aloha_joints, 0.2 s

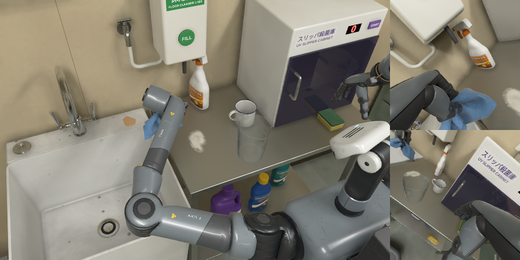R joints 99 115 -50 120 -62 98 -144, 332 -239 1131, -16 3 -99, 99 2 -16, 96, tips 17 -13 122, 29 106 123, 6 107 125, -18 107 121. L joints 70 81 -52 103 79 -59 28, 670 282 1005, 15 -3 -99, -96 25 -15, 0, tips 17 -36 123, 24 -52 125, 6 -51 125, -13 -48 121. Torso joints 493. Camera -235 527 1831, 66 -27 -70, -38 -92 0
[1.214, 1.420, -0.901, 1.793, 1.385, -1.035, 0.489, 0.00, 0.017, -0.036, 0.123, 0.024, -0.052, 0.125, 0.006, -0.051, 0.125, -0.013, -0.048, 0.121, 1.724, 2.006, -0.869, 2.092, -1.081, 1.710, -2.505, 1.00, 0.017, -0.013, 0.122, 0.029, 0.106, 0.123, 0.006, 0.107, 0.125, -0.018, 0.107, 0.121, 0.493]

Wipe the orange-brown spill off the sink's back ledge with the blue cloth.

[1.214, 1.356, -0.922, 1.646, 1.289, -0.988, 0.500, 0.00, 0.022, -0.073, 0.105, 0.022, -0.028, 0.113, 0.006, -0.041, 0.119, -0.013, -0.048, 0.121, 1.724, 2.006, -0.870, 2.091, -1.081, 1.711, -2.505, 1.00, 0.017, -0.013, 0.122, 0.029, 0.106, 0.124, 0.006, 0.107, 0.125, -0.018, 0.107, 0.121, 0.493]
